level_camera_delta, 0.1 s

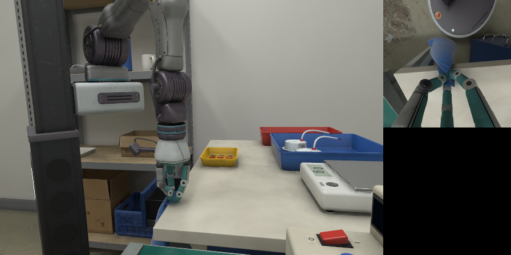R -46 220 517, -2 100 3, 72 0 69, 0, tips 0 -3 123, 7 4 126, -5 3 127. Camera 987, 0 14 99, 100 3 0

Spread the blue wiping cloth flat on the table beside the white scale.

R498500499500500499558t500531474i461477455m541476452
